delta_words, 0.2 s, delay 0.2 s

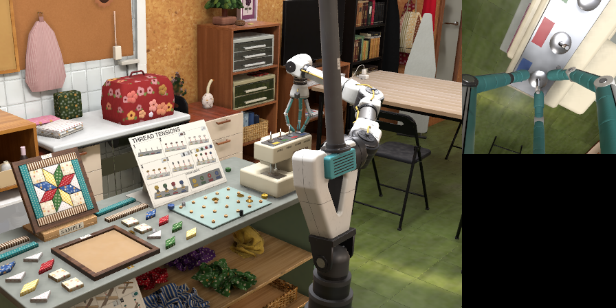R 302 709 2440, 0 100 0, -72 0 70, 29, tips 0 -22 199, 17 10 199, -17 10 199. Base. Camera 1717, 0 32 95, 100 -1 0

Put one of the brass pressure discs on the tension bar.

R up 4 open 9t500497500i505503501m496503501 B500500500
